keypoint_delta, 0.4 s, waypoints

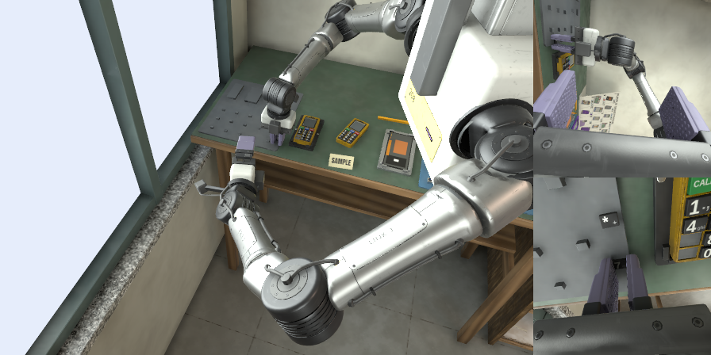R 46 907 988, 0 100 0, 95 0 -32, 14. L -39 742 741, 9 0 100, 0 -100 0, 94. Base. Camera 1787, 1 74 67, 100 -1 0

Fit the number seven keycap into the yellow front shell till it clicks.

R502483500504500499495500502 L500500500 B500500500
